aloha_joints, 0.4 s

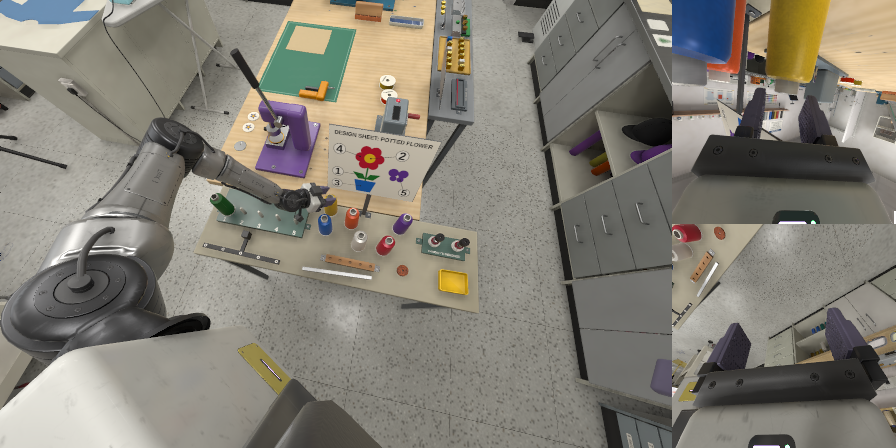R joints 132 71 -113 123 -69 98 -129, 384 -347 603, 0 0 -100, 0 -100 0, 94. L joints 58 56 -116 93 -53 -29 134, 499 316 143, 77 -34 -54, 40 92 0, 43. Torso joints 669. Base. Head 39 69. Camera 203 35 895, 28 23 -93, 63 -77 0
[1.008, 0.970, -2.029, 1.620, -0.920, -0.509, 2.331, 0.46, 2.312, 1.235, -1.968, 2.149, -1.208, 1.703, -2.251, 1.00, 0.669, 0.000, 0.000, 0.000, 0.685, 1.199]

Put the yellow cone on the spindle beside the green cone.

[1.004, 0.930, -2.026, 1.567, -0.929, -0.501, 2.357, 0.46, 2.312, 1.235, -1.968, 2.149, -1.208, 1.703, -2.251, 1.00, 0.669, 0.000, 0.000, 0.000, 0.684, 1.199]
